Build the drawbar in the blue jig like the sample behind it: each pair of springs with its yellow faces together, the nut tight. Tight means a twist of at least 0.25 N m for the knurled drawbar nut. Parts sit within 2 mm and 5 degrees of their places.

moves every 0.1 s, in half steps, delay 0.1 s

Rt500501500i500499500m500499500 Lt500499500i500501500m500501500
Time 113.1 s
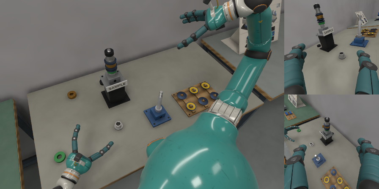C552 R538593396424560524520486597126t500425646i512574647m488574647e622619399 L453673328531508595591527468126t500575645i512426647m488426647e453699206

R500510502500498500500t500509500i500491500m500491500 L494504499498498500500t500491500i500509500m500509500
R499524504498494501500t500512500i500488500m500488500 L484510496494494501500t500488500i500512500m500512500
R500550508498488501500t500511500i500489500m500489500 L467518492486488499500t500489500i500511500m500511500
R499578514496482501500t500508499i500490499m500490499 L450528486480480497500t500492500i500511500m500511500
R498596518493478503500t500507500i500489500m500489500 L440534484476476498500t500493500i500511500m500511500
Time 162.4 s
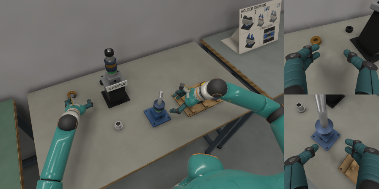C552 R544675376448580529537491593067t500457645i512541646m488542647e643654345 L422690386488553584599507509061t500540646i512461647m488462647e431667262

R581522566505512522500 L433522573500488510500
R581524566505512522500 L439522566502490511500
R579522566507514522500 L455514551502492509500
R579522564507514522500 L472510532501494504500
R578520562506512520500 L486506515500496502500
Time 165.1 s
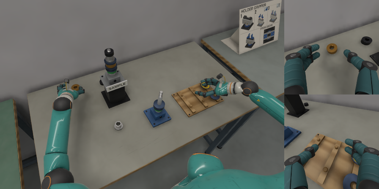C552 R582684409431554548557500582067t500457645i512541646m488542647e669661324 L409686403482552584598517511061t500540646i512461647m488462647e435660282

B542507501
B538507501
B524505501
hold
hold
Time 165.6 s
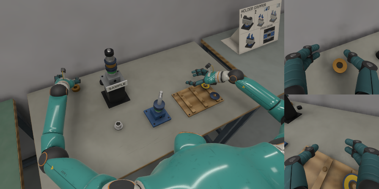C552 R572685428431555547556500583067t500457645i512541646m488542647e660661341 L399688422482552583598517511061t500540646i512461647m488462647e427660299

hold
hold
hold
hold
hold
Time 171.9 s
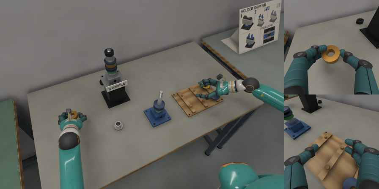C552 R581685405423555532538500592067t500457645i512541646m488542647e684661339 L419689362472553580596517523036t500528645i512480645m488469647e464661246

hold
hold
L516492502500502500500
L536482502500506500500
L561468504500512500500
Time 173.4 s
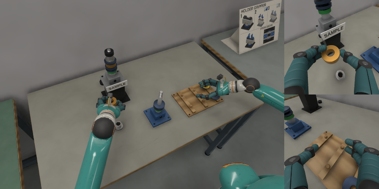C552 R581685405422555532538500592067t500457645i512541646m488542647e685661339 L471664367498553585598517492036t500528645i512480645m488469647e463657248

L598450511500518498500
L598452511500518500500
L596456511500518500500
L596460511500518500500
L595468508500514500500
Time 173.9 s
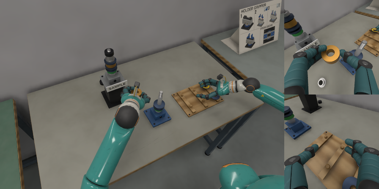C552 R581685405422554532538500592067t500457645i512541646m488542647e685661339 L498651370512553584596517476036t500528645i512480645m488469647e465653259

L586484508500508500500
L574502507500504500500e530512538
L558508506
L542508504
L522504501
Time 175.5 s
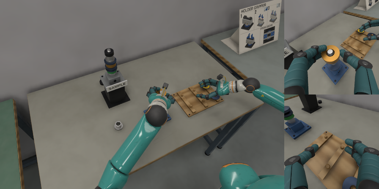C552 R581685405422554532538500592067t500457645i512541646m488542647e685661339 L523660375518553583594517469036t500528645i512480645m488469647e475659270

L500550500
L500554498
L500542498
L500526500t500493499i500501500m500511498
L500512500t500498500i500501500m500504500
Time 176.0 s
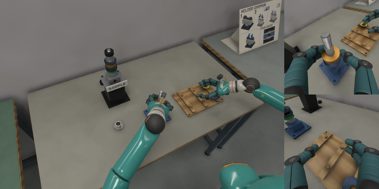C552 R581685405422555532538500592067t500457645i512541646m488542647e685661339 L523673375518553583594517469036t500528645i512480645m488469647e476666266

Lt500501500i500499500m500499500
Lt500502500i500497500m500498500
Lt500503500i500496500m500497500
Lt500504500i500495500m500496500
L500502500t500508500i500487501m500493500
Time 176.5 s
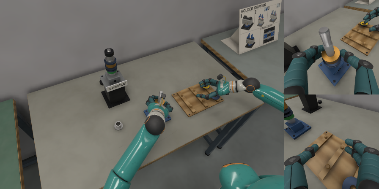C552 R581685405422554532538500592067t500457645i512541646m488542647e685661339 L523674375518553583594517469041t500530646i512478645m488467647e477667265

Li500488501m500496499
Li500490501m500499499
hold
hold
hold
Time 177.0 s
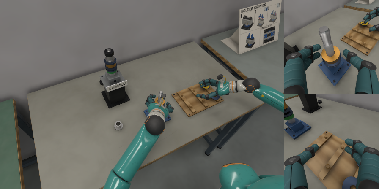C552 R581685405422554532538500592067t500457645i512541646m488542647e685661339 L523674375518553583594517469057t500538646i512464646m488463647e477667265

R508502510502500499500 L497494487i500499500
R517506523505500497500 L493490470
R532512540507498496500 L484484447
R544520558510498492500 L471480431t500496500i500504500m500504500
R550522565510498492500 L441488445498502501500t500495500i500505500m500505500e459486437
R549522561510498492500 L417502470497504503500t500495500m500505500
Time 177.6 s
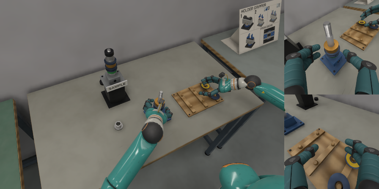C552 R588688413424556534537493593067t500457645i512541646m488542647e684661340 L520671364518553583594517469057t500538646i512464646m488463647e471666257

R538518546510498494500 L403510485497504503500i500501500m500502500
R524508530507498496500 L399512491497502503500t500494499i500504500m500505500
R511504515 L399512492499502504500t500497499i500501500m500502500
L401512493499502506500t500499500m500501500
L405514492497502505500t500502500
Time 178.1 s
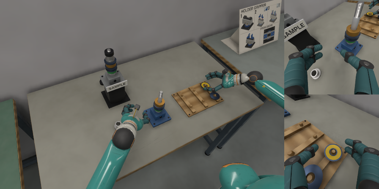C552 R597691424426557536535486593067t500457645i512541646m488542647e682661341 L494673359518555581592519466044t500530645i512469646m488470647e462658242

L411512493497502503500
L433508494
L460504497500500502500
L480502499
hold
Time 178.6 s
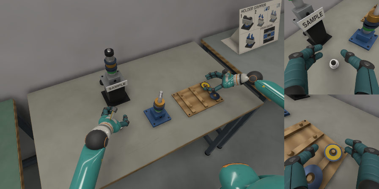C552 R596691424426557537535485593067t500457645i512541646m488542647e682661341 L474676357518557580591521464046t500532645i512469646m488469647e458653237

hold
hold
R503512505
R504524507
R503530505
R500528502
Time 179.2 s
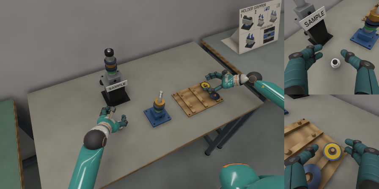C552 R597694425426557537535486593067t500457645i512541646m488542647e681662341 L473676357518558580591521464046t500532645i512469646m488469647e458653237

R500516500
hold
R500500500
Rt500504500i500496500m500496500
Rt500512500i500488500m500488500
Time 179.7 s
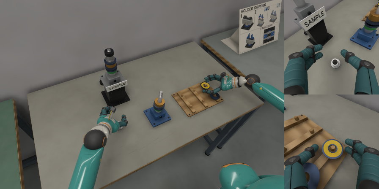C552 R597698425426557537535486593067t500457645i512541646m488542647e680664340 L473676357518557580591521464046t500532645i512469646m488469647e458653237

Rt500512500m500488500
Rt500512500i500488500m500488500
Rt500501500i500499500m500499500
Rt500504499i500500499m500496499
Rt500507498i500499499m500493498
hold
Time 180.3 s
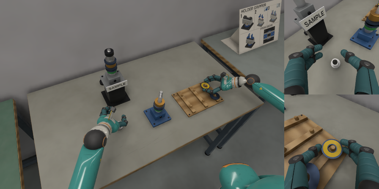C552 R597698425426557537535486593049t500466646i512530646m488535647e680664340 L473676357518557580591521464046t500532645i512469646m488469647e458653237

R500496500t500509498i500496500m500490498
R500484500
R496468499i500497500m500489498
R482452488
R465442473
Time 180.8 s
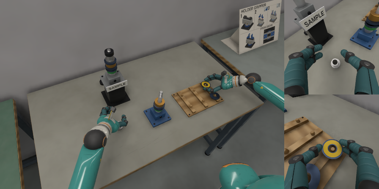C552 R597694425426557537535486593045t500468645i512526646m488535647e681662341 L473676357518557580591521464046t500532645i512469646m488469647e458653237

R444440460
R432444451500498500500
R426446448500496500500e482488516
R424444447
R424444447500496502500
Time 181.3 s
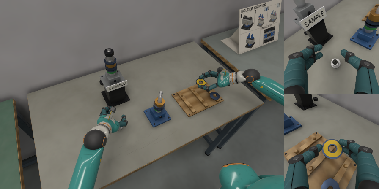C552 R582679414426557536534485593045t500468645i512525645m488535647e681656344 L473676357518557580591521464046t500532645i512469646m488469647e458653237

R424446447
R424446447498496500500
R425444445
R425444445500498500500
R424446447500496500500
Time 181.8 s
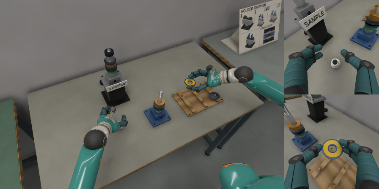C552 R561664399425557534531486594045t500468645i512525645m488535647e670653351 L473676357518558580591521464046t500532645i512469646m488469647e459653237

R426446448
R426446448500498500500
R426454448e424490519
R428466448500498500500
R433486451
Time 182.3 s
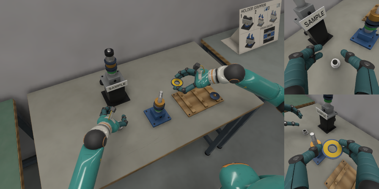C552 R540649385424557532530486594045t500468645i512525645m488535647e651649358 L473676357518558580591522464046t500532645i512469646m488469647e459653237

R442500458
R454508467
R467508476
R482506488
hold
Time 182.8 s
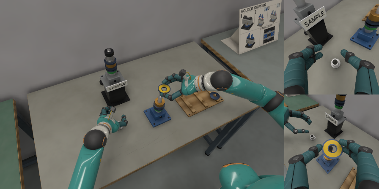C552 R526649374424557532529486595045t500468645i512525645m488535647e637649358 L473676357518558580591521464046t500532645i512469646m488469647e458653237

hold
R498508501
R493520504
R493534504
R497544503
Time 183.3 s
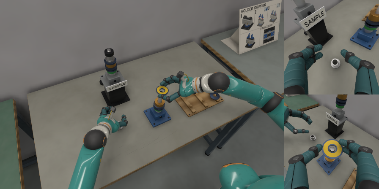C552 R524651374424557532529486595045t500468645i512525645m488535647e636650358 L473676357518557580591521464046t500532645i512469646m488469647e458653237

R500546500
R500546500
R500550500
R500550500
R500540498
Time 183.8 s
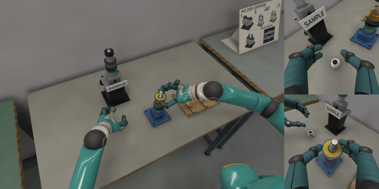C552 R524664375424557532529486595045t500468645i512525645m488535647e638657356 L473676357518558580591521464046t500532645i512469646m488469647e458653237

R500528500t500506499m500491499
R500514500t500502500m500497500
R500504500t500499500i500501500m500501500
Rt500498500i500502500m500502500
Rt500497500i500504500m500503500
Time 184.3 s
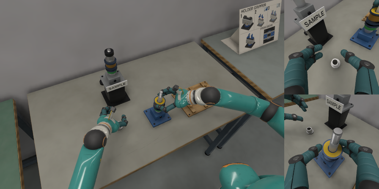C552 R524670375424557532529486595046t500467645i512525645m488536647e639660354 L473676357518557580591522464046t500532645i512469646m488469647e458653237

Rt500496500i500505500m500504500
Rt500493500i500512501m500506500
Rm500503500
Rm500500499
Ri500504500
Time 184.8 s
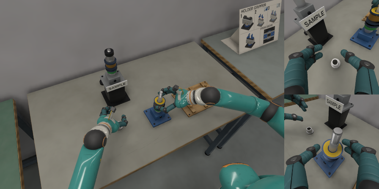C552 R524670375424557532529486595061t500461645i512536646m488542647e639660354 L473676357518558580591521464046t500532645i512469646m488469647e458653237

Rm500499500
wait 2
R514496495
R531490489t500498500i500503500m500501500
R556486482e550504496
R576484481499500498500i500502500
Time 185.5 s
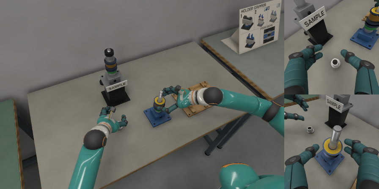C552 R527669374424557532529486595064t500459645i512540646m488541647e642660354 L473676357518557580591521464046t500532645i512469646m488469647e458653237

R588498502497500493500m500501500
R588518527496500491500
R585528541495502488500 L500502500
R584530545493502486500
R583530547493502486500
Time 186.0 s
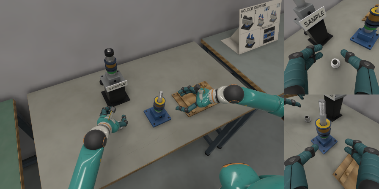C552 R550671376428563531529486595067t500457645i512542646m488541647e663657352 L473676357518558580591521464046t500532645i512469646m488469647e459653237

R585532547495502486500
R585532547495502486500
R583532547493502486500
R583530547493502486500
R584530545495502486500
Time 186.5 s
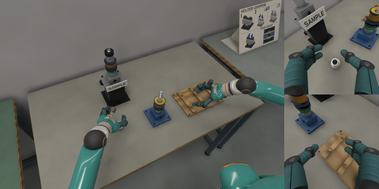C552 R573680389438573528529488595067t500457645i512542646m488541647e679649348 L473676357518557580591521464046t500532645i512469646m488469647e459653236

R584532545495502486500
R584532545495502486500
R582530544495502486500
R576528543495502486500
R556522532496502491500
